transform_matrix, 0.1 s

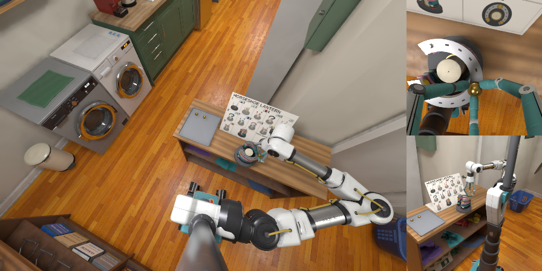R 399 -254 145, -1 0 -100, -52 -86 0, 18, tips 0 -15 198, 14 8 199, -13 7 199. Base. Camera 58 5 1014, 40 11 -91, 25 -97 -1
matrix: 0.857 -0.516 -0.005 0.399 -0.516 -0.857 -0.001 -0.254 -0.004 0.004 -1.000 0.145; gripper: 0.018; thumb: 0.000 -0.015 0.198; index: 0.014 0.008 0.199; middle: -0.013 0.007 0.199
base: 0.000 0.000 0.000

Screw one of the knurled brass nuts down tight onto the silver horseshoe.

matrix: 0.656 -0.755 -0.001 0.400 -0.755 -0.656 0.002 -0.254 -0.002 0.000 -1.000 0.146; gripper: 0.004; thumb: 0.000 -0.003 0.194; index: -0.003 -0.002 0.191; middle: 0.003 -0.002 0.193
